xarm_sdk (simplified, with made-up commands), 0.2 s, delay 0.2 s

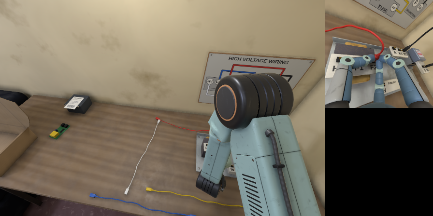R 448 -60 114, 78 -50 -37, -53 -85 3, 3, tips 0 -18 142, 7 3 147, -2 3 146. Base. Head 3 44. Camera 50 216 744, 72 4 -69, 5 -100 0
arm.set_servo_cartesian([448.1, -59.8, 114.3, 175.6, -68.3, -27.7])
arm.set_gripper_position(20)
arm.move_thumb(0.0, -18.3, 142.4)
arm.move_index(7.0, 2.5, 146.9)
arm.move_middle(-1.7, 2.9, 145.9)
base.move(0.0, 0.0, 0.0)
head.move(3.1, 44.1)

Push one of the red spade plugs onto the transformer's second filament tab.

arm.set_servo_cartesian([451.2, -63.7, 102.4, 173.8, -67.3, -26.3])
arm.set_gripper_position(303)
arm.move_thumb(0.0, 13.5, 120.7)
arm.move_index(-37.5, -21.4, 92.5)
arm.move_middle(37.7, -22.1, 92.9)
base.move(0.0, -0.1, 0.0)
head.move(3.1, 44.2)
